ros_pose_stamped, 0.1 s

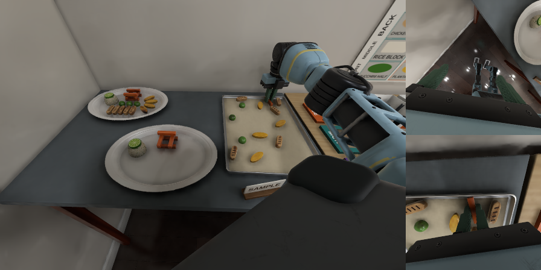R 563 -650 19, 0 0 -100, -39 -92 0, 13. L 374 256 310, -1 0 -100, 0 -100 0, 110. Base. Head -32 45. Camera 186 -43 425, 60 -37 -71, -53 -85 0
right_pose: {position: {x: 0.5635, y: -0.6503, z: 0.0189}, orientation: {x: 0.979, y: -0.202, z: 0.001, w: 0.002}}
right_gripper: {position: 0.0127}
left_pose: {position: {x: 0.3736, y: 0.2557, z: 0.3103}, orientation: {x: 1.000, y: 0.001, z: -0.003, w: 0.001}}
left_gripper: {position: 0.1100}
base: {forward: 0.0000, left: 0.0000, turn_left: 0.000}
head: {pan: -0.557, tilt: 0.792}

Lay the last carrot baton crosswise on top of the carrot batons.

right_pose: {position: {x: 0.5633, y: -0.6497, z: 0.0344}, orientation: {x: 0.980, y: -0.199, z: -0.001, w: -0.001}}
right_gripper: {position: 0.0111}
base: {forward: -0.0001, left: 0.0000, turn_left: 0.000}
head: {pan: -0.555, tilt: 0.793}
